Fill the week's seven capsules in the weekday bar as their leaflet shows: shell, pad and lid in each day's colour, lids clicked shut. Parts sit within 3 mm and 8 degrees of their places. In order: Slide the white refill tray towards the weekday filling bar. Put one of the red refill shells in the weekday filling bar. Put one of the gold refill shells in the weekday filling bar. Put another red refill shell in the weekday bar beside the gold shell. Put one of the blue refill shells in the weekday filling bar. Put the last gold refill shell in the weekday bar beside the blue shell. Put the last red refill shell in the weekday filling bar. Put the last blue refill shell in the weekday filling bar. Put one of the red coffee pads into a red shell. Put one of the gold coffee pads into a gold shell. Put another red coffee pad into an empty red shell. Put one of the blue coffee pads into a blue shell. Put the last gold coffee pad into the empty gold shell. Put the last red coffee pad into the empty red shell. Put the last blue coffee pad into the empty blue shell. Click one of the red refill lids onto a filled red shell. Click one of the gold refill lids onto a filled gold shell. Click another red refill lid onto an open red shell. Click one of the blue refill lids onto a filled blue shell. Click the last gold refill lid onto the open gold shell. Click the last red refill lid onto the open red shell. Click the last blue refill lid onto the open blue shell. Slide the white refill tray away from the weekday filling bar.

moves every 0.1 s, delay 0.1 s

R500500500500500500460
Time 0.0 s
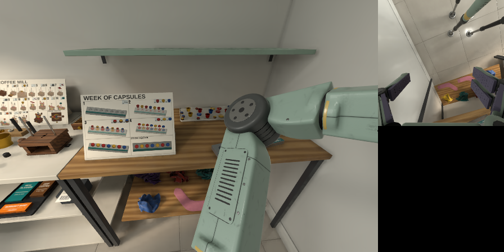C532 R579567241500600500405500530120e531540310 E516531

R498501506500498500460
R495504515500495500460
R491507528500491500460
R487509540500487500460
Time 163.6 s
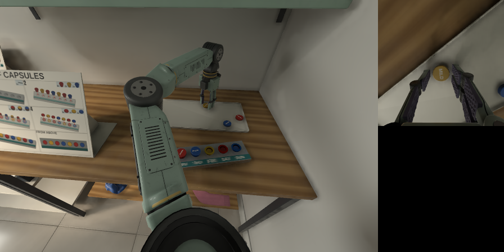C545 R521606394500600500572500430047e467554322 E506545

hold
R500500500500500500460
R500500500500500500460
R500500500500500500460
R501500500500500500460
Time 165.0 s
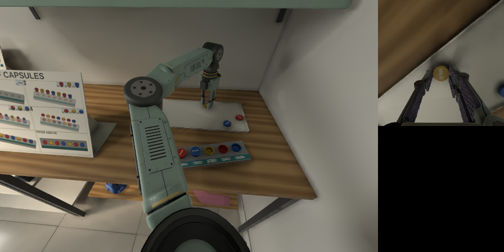C545 R521604394500600500572500430035e467552322 E506545

R498467477500506500500
R497474462500510500500
R497485451499512500500
R497495446499513500500
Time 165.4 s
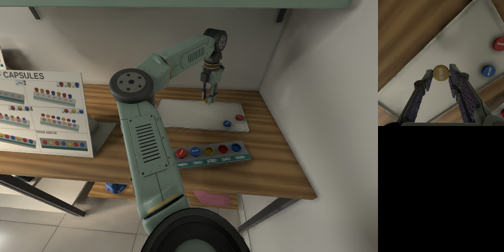C545 R520593382500600502564501423035e458545315 E506545

R496499444499514500500
R496501444498515500500
R497501443498515500500e471511483
R497500444498514500500e473514485
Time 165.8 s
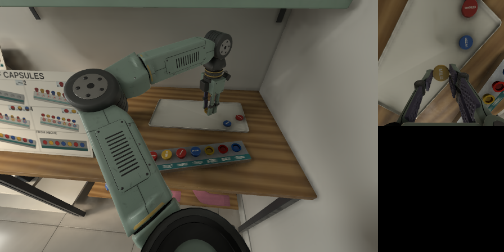C545 R518592359500600502546502411035e444544305 E506545

R496501443498514500500e475511483
R496501443498514500500
R497501445499514500500
R497502451499513500500
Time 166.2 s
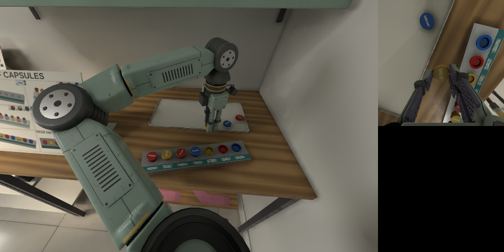C545 R516592334500600501527501404035e434547297 E506545

R498504458498511500500
R499505470498508500500
R499505481499505500500
R500503491
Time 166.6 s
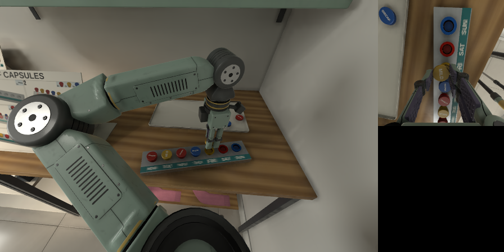C545 R515593319500600501513501401035e430549293 E506545

hold
hold
hold
R499506500
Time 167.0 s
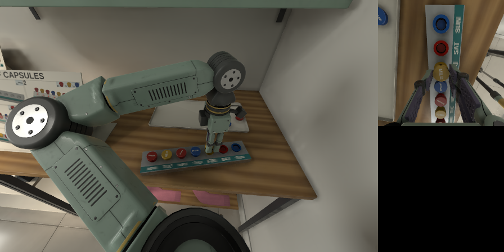C545 R515594317500600500512500401035e430549293 E506545

R499511500
R499512501
R500511500
R500508500
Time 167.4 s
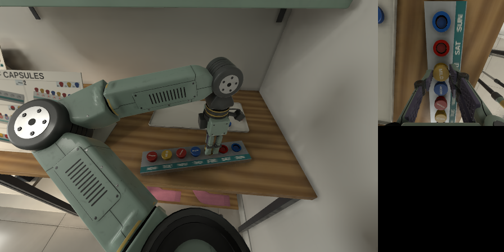C545 R515598318500600500512500401035e429551294 E506545

R500506500
R500506500
R500507500
R500509500
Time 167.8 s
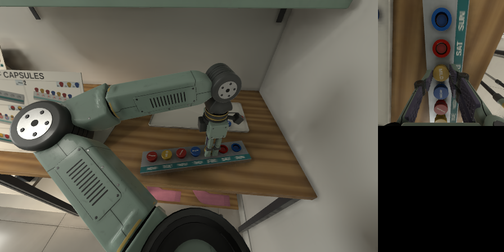C545 R515600318500600501512501401035e429552294 E506545

R500511500
R500513500
R500514500
R499515500
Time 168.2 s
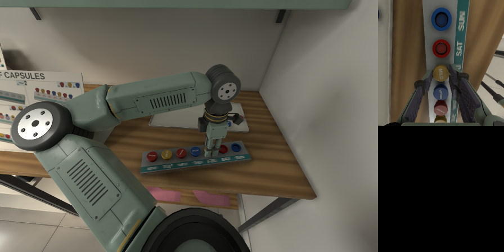C545 R515601318500600501512501401035e429552294 E506545

R499514500
R499510500
R499505500
R500502500
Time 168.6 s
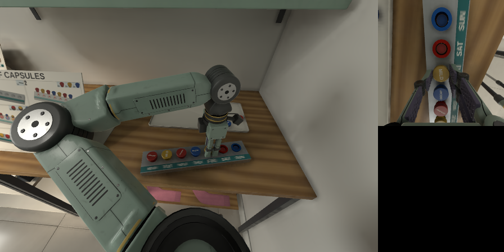C545 R515601318500600501512501401035e429552294 E506545

R500498500
R499497500
R499496500
hold
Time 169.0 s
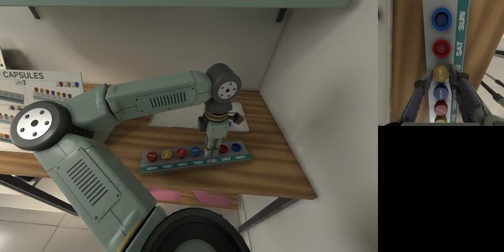C545 R515600318500600500512500401035e429552293 E506545

R499499500500500500500
hold
hold
R500502500
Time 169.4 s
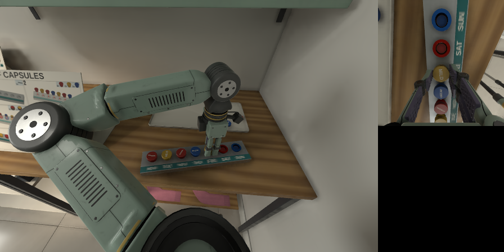C545 R515599317501600501512500401035e428552293 E506545

R500503500500500501512
hold
R500501500500500500500
hold
